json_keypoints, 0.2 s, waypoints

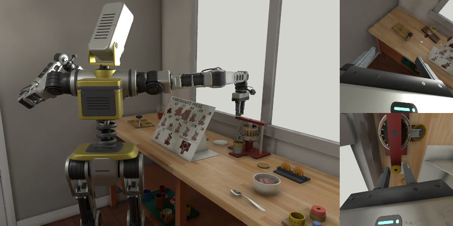R 275 -709 212, 1 0 -100, -67 74 0, 35. L 515 214 380, 63 -44 -64, -58 -82 0, 110. Base. Camera -1215 -235 551, 97 -5 -22, -5 -100 0
{"right": {"points": [273.4, -709.8, 331.5, 293.0, -729.9, 211.6, 256.0, -689.0, 211.5]}, "left": {"points": [440.0, 267.0, 457.1, 477.9, 161.3, 379.6, 552.6, 267.6, 380.1]}, "base": [0.0, 0.0, 0.000]}

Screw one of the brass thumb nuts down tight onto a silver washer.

{"right": {"points": [274.3, -709.4, 331.3, 300.5, -719.4, 211.4, 249.0, -699.7, 211.2]}, "left": {"points": [440.0, 267.0, 457.0, 477.9, 161.2, 379.5, 552.7, 267.6, 380.0]}}
